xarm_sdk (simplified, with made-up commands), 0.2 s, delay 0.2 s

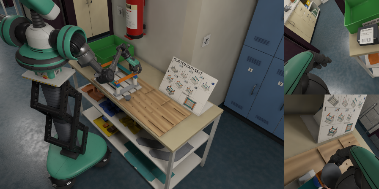R 438 -416 172, 0 0 -100, 2 -100 0, 47, tips 15 15 124, 24 77 125, 6 77 125, -10 40 62, -22 40 55. L 329 378 331, 0 0 -100, -100 -1 0, 96, tips 15 12 123, 21 -106 124, 4 -106 125, -13 -107 122, -28 -104 102. Base. Camera -978 -984 1220, 72 26 -65, 35 -94 2
right.set_servo_cartesian([438.1, -416.1, 172.4, -180.0, 0.1, 1.2])
right.set_gripper_position(414)
right.move_thumb(14.9, 15.0, 124.0)
right.move_index(23.6, 76.9, 125.3)
right.move_middle(6.3, 76.7, 124.9)
right.move_ring(-9.7, 40.2, 62.0)
right.move_little(-21.9, 39.7, 55.3)
left.set_servo_cartesian([328.7, 378.3, 331.0, 179.7, -0.2, -89.5])
left.set_gripper_position(850)
left.move_thumb(15.1, 12.0, 123.1)
left.move_index(21.1, -105.7, 124.2)
left.move_middle(4.0, -106.2, 125.3)
left.move_ring(-12.5, -106.9, 121.5)
left.move_little(-28.1, -104.4, 102.2)
base.move(0.0, 0.0, 0.0)

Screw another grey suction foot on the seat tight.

right.set_servo_cartesian([438.2, -416.3, 172.1, -180.0, 0.1, 22.5])
right.set_gripper_position(415)
right.move_thumb(14.9, 15.7, 124.0)
right.move_index(23.5, 77.3, 125.5)
right.move_middle(6.3, 77.1, 124.9)
right.move_ring(-9.6, 40.2, 64.7)
right.move_little(-20.8, 37.9, 57.6)
left.set_servo_cartesian([328.8, 378.6, 330.9, 179.7, -0.2, -89.5])
base.move(-0.1, 0.1, 0.0)
